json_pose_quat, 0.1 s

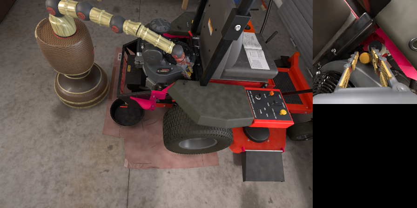R 993 -271 666, 53 6 -84, -49 -79 -37, 45. Camera 613 -1182 1727, 10 51 -86, 99 -1 11
{"arm": {"position": [0.993, -0.271, 0.666], "rotation": [0.118, -0.911, 0.304, -0.254], "gripper": 0.045}}

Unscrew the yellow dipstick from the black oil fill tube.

{"arm": {"position": [0.992, -0.271, 0.664], "rotation": [0.124, -0.892, 0.359, -0.243], "gripper": 0.056}}
